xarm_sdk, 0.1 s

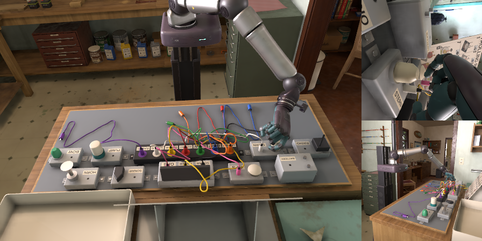R 666 282 976, 16 -70 -70, 99 16 6, 31, tips 15 15 109, 16 80 110, 7 43 73, -10 40 65, -21 39 59. Base. Camera 1318 31 1708, -73 -5 -68, 0 100 -6
arm.set_servo_cartesian([666.4, 282.0, 976.2, 175.4, 45.3, 96.1])
arm.set_gripper_position(274)
arm.move_thumb(15.2, 15.2, 109.2)
arm.move_index(15.6, 79.6, 110.1)
arm.move_middle(6.6, 42.8, 72.8)
arm.move_ring(-10.0, 40.0, 65.1)
arm.move_little(-21.2, 39.4, 58.8)
base.move(0.0, 0.0, 0.0)

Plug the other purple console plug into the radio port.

arm.set_servo_cartesian([650.9, 250.5, 1032.9, 176.6, 29.9, 95.1])
arm.set_gripper_position(304)
arm.move_thumb(15.4, 12.5, 109.0)
arm.move_index(15.2, 80.3, 110.1)
arm.move_middle(6.6, 43.1, 74.4)
arm.move_ring(-10.2, 40.3, 65.5)
arm.move_little(-20.9, 39.4, 59.4)
base.move(-0.1, 0.0, 0.0)
